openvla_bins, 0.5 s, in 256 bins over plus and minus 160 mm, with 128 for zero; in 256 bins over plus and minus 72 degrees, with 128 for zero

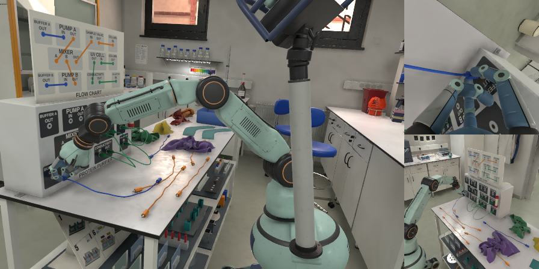R -454 139 860, -59 74 34, -76 -64 7, 18, tips 0 28 102, 11 0 142, -12 0 142. Base. Camera 455, 8 -96 -25

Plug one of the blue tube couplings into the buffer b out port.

109 123 132 128 128 128 9 128 128 128 128 128 128 128 128 128 128 128 128
